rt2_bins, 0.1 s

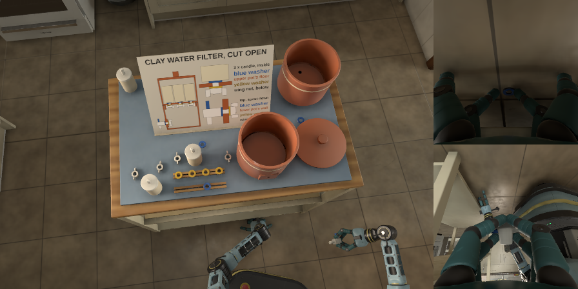R 433 -280 325, -25 65 -72, -94 -33 3, 0, tips 19 -5 130, 19 8 130, -19 18 131, -19 -18 131. L 474 95 12, 29 9 -95, -28 96 1, 112, tips 18 85 120, 19 -85 120, -19 -19 131, -19 22 131. Base. Camera 262 277 1941, 31 6 -95, 19 -98 0

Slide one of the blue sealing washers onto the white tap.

0 128 128 128 128 128 128 255 128 128 128 128 128 128 128 128 128 128 128 128 128 128 128 128 128 128 0 128 128 128 128 128 128 128 128 128 128 128 128 128 128 128
